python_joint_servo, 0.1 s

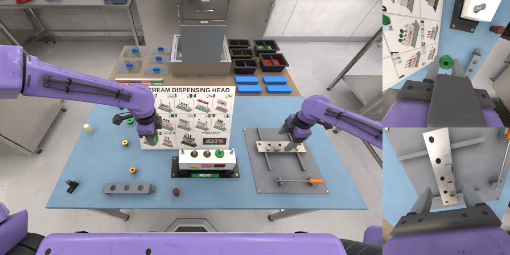R joints 98 73 64 97 -65 -85 -41, 482 -413 88, -1 0 -100, -100 1 1, 72. L joints 137 23 32 114 -40 -56 -20, 445 146 166, 0 1 -100, -100 0 0, 34. Torso joints 813. Base. Head 0 55. Camera 122 0 693, 58 0 -82, 0 -100 0
right.servo_j([1.707, 1.269, 1.113, 1.695, -1.136, -1.477, -0.724])
right.gripper.move(0.072)
left.servo_j([2.388, 0.397, 0.562, 1.998, -0.691, -0.985, -0.350])
left.gripper.move(0.034)
torso.move(0.813)
base.move(0.000, 0.000, 0.000)
head.move(0.001, 0.958)

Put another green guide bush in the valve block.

right.servo_j([1.668, 1.250, 1.093, 1.658, -1.173, -1.401, -0.765])
left.servo_j([2.393, 0.257, 0.679, 1.970, -0.592, -1.001, -0.247])
left.gripper.move(0.001)
head.move(0.001, 0.955)
